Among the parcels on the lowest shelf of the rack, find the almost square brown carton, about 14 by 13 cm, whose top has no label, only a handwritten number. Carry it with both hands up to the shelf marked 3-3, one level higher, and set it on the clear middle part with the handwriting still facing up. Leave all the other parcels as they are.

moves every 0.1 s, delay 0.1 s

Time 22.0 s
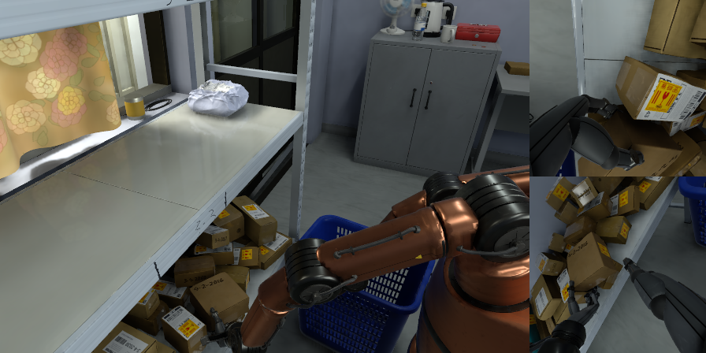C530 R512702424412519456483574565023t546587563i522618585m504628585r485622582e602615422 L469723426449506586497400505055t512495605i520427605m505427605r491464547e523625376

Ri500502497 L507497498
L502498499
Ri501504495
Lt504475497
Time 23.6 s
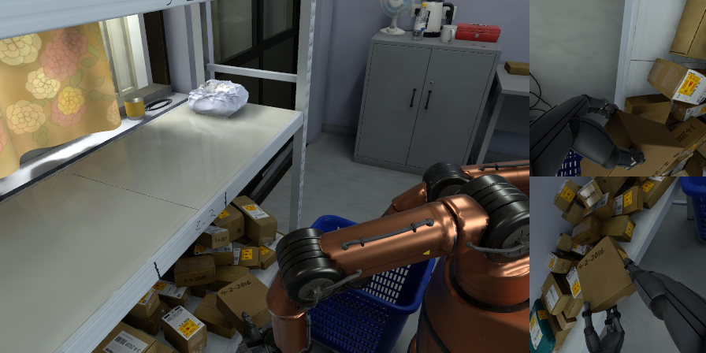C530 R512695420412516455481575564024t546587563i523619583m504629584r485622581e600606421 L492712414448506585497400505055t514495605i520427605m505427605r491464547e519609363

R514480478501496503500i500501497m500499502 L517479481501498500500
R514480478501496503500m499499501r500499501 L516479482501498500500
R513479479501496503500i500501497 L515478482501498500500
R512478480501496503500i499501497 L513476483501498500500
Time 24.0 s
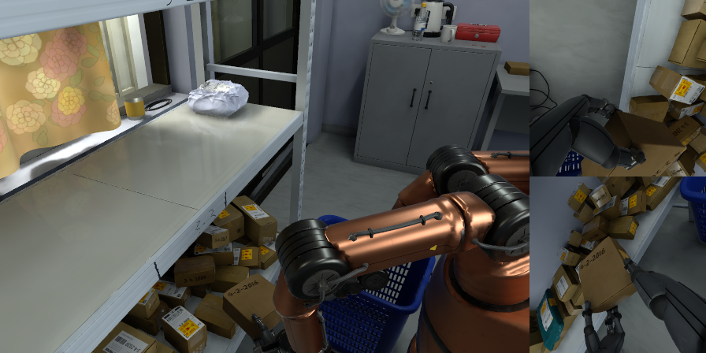C530 R519687411413515453477572565026t546587563i523620582m504631584r485623580e598594415 L499703405445506584497400505055t514495605i520427605m506427605r491464547e519600357

R510476481502496504500i499501497m500498502r500498502 L511474484501498500500
R508474483502495504500i499501497m500497503r500498502e501478489 L509473486501497500500e504474488
R506473484503495504500i500501497m500497503r500498502 L507472487501497500500e505473488
R504473486503495505500i500501497m500497504r500498503 L506471489502497500500e506473489
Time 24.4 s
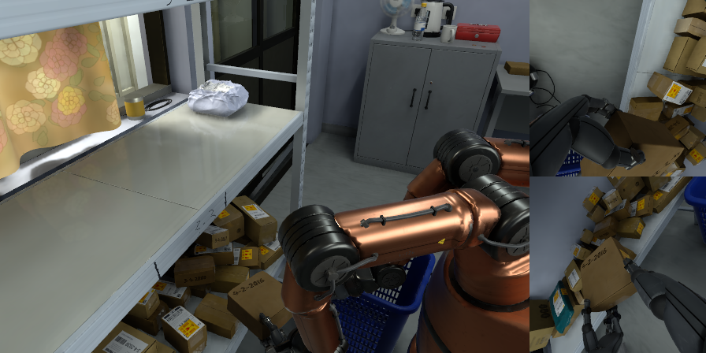C530 R524676404415513449470569566025t546587563i522620582m503630584r485622581e599584410 L503692397441506581497400505055t514495605i520427605m506427605r491464547e520589352

R503472487503495505500i500501496r500498503 L505470490502497500500t500475497
R503471487503495505500i500502495m500496504 L504469490501497499500
R503472487503495505500i500501497m500497504r500498502 L504469490501498499500
R502475488503495504500i500499501m500496504 L504472492501498500500
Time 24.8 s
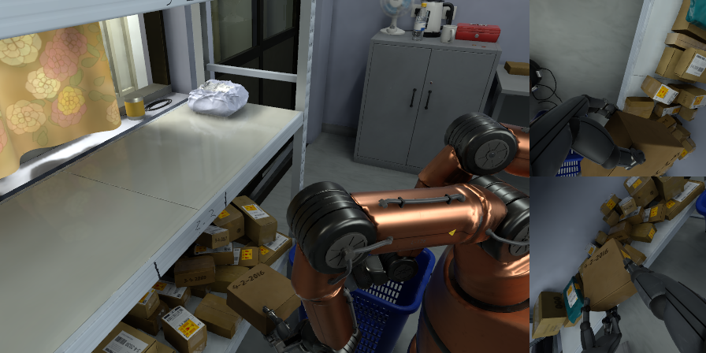C530 R526665399418512444463563568026t546587563i522621580m503630585r485622582e600574407 L505679391437506577497400505055t514495605i520427605m506427605r491464547e523576349

R501478489502496504500i500500501 L503476493501498500500
R501482491501497504500i500499502e504488494 L503481495501498500500
R500486493501497503500i500499502m501496504 L503487497
R499492495i500499502m501496505 L501493499
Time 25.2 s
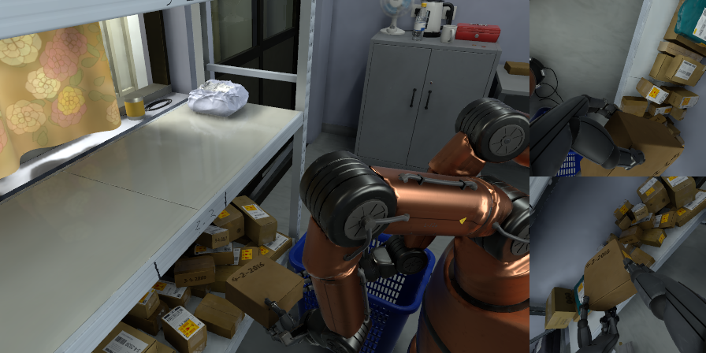C530 R528655395420510441457558569026t546587563i522621579m503630584r485622582e603566404 L506668388434506575497400505055t514495605i520427605m506427605r491464547e527566348

hold
Rm501495505
hold
Rm501495505
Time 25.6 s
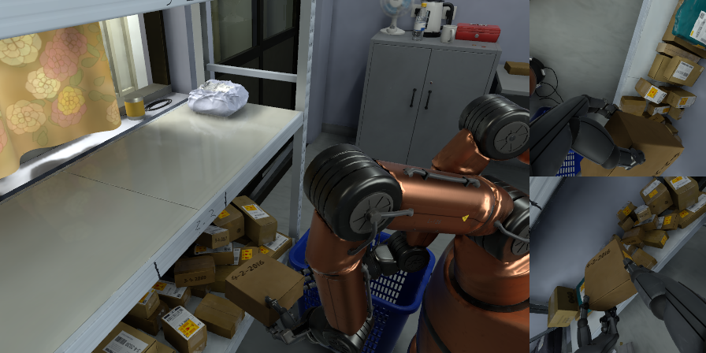C530 R528654394420511441456557569025t546587563i522621581m503629585r485622582e603565403 L506667387434505575497400504055t514495605i520427605m506427605r491464547e528564348

R499497498m501495506 L501498502
R499493498e499496501 L501494502e500495498
R498488498e499491501 L501489502e500490498
R498484497e499487501 L501485502e499486499
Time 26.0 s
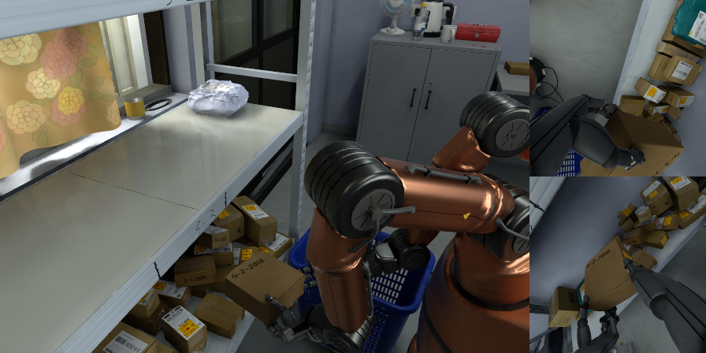C530 R528651394420510441456557569025t546587563i522620581m504629585r485621582e603564403 L506665387434505575497400504055t514495605i520427605m506427605r491464547e528562347

R499482497e499484501 L501482502e499483500
R499477498m501494506e499480501 L501478502e500479500
R498474498r499499501e500478502 L501475502e501476501
R498474497e501477502 L501474502e502475501
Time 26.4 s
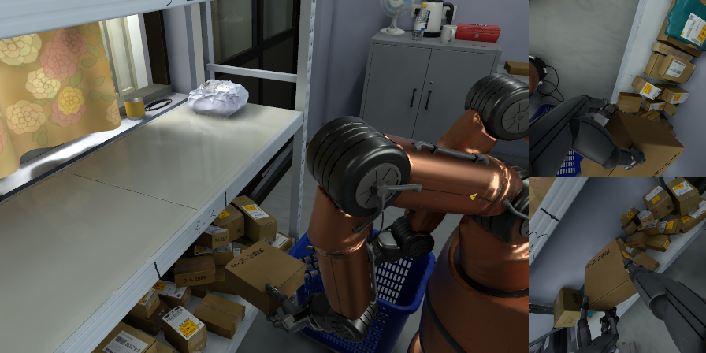C530 R528643394420510441456557569025t546587563i522620581m504629586r485621582e603556403 L506656387434505575497400504055t514495605i520427605m506427605r491464547e528554347

R499477497e500480502 L501478502e501478500
R499479497e499482501 L501480502e500481500
R498480498r499500501e499483501 L501481503e499482500
R498480498e499483501 L501481503e499482500
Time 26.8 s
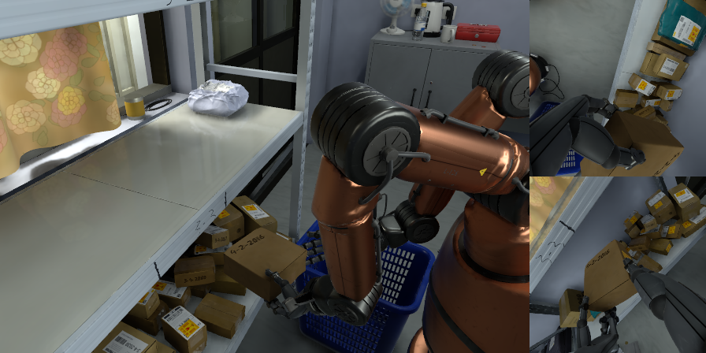C530 R528633394420511441456557569025t546587563i522620581m504629586r485621582e604546403 L506646387434505575497400504055t514495605i520427605m506427605r491464547e529544348

R498480497e499483502 L501481502e499482500
R499479497e499482502 L501480502e500481500
R499479498e499482501 L501480503e500481500
R498480498m500495505r500499501e499483501 L501481503e499482500
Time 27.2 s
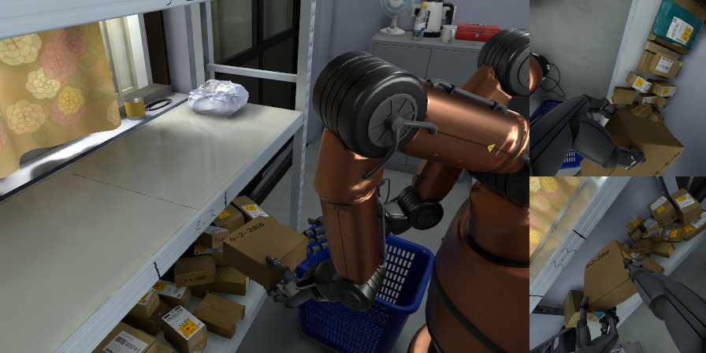C530 R528624394420511441456557569025t546587563i522620581m504629586r485622582e604537403 L506637387434505575497400504055t514495605i520427605m506427605r491464547e529535348

R498480497r501500500e499483501 L501482502e499483500
R498480497e499483502 L501482502e499483500
R499480497m500495506e499483502 L501481502t499475497e499482499
R499479498e499482501 L501480502e500480499
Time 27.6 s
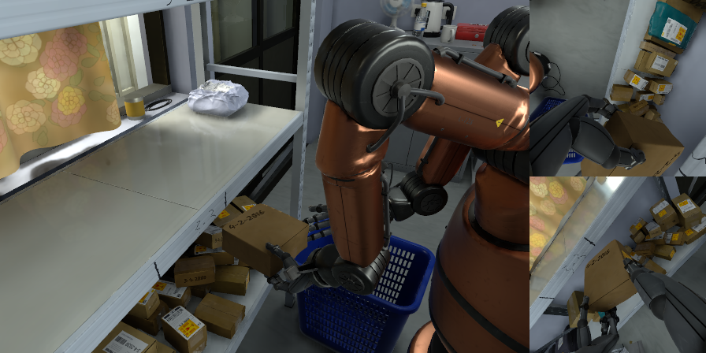C530 R528616394420511441456557569025t546587563i522620581m504629585r485622582e604528403 L506629387434505575497400504055t514495605i520427605m506427605r491464547e529527348

R499479498m499495506e499482501 L501480502e500481500
R498480497r500499500e499483502 L501481502e499482500
R498480497e499482502 L501481503e499482500
R499479498m499495505r500500499e499482501 L501480503e500481500
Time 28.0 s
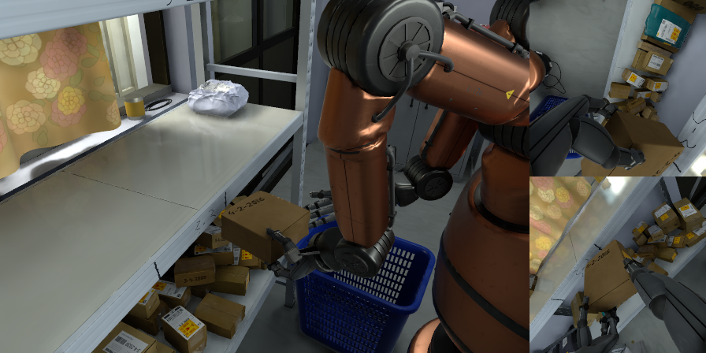C530 R528607394420511441456557569025t546587563i522620581m504629585r485622581e604520403 L506620387434505575497400504055t514495605i520427605m505427605r491464547e529518347

R499480498r500499501e499483501 L501481502e499482500
R498479497e499482501 L501480502e499481500
R498478497m500494506r500500501e499481502 L501479502e500480500
R499478498e499481502 L501480502e500481500
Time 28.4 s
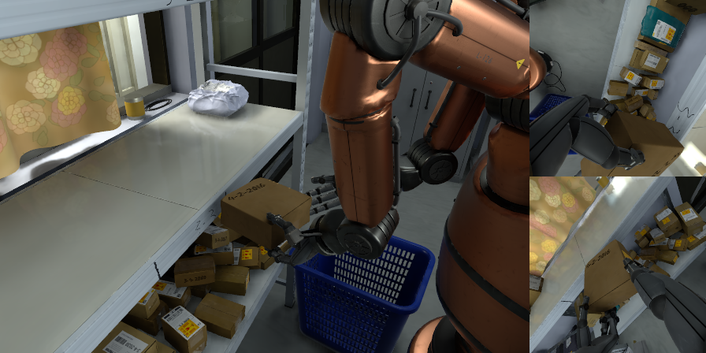C530 R528598394420511441456557569025t546587563i522621581m503629585r485622581e604511403 L506611387434505575497400504055t514495605i520427605m505427605r491464547e529509348

R499480498r500499501e499483501 L501481502e499482500
R498479497m501494507r500499501e499482501 L501481503e499481500
R498479497r500500499e499482501 L501480503e500481500
R499481498r500500501e499484501 L501482502e499483499
